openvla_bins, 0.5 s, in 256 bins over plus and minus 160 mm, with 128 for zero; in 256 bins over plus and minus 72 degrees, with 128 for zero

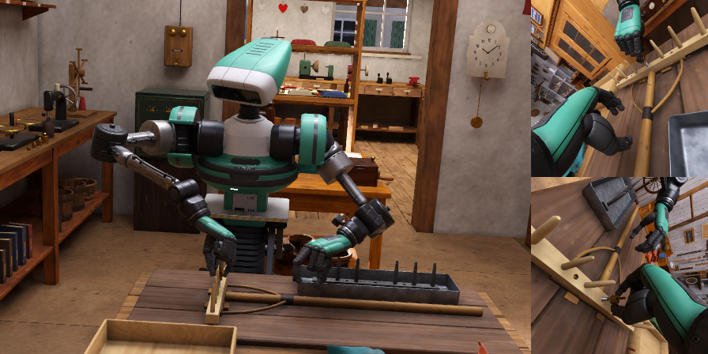R -116 235 1699, -6 98 -21, 100 5 -5, 5, tips 13 33 124, 16 62 125, 7 44 66, -10 42 59, -21 41 53. L 105 255 1686, -34 94 -6, 82 32 48, 46, tips 15 -16 124, 24 -78 126, 6 -77 125, -10 -40 65, -21 -39 59. Base. Camera 689, 5 -98 -21

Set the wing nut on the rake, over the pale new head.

129 136 131 128 128 128 0 128 128 128 128 128 128 128 128 128 128 128 128 128 128 128 128 128 128 128 128 128 124 128 128 128 128 128 128 128 128 128 128 128 128 128 128 128 128 128 128
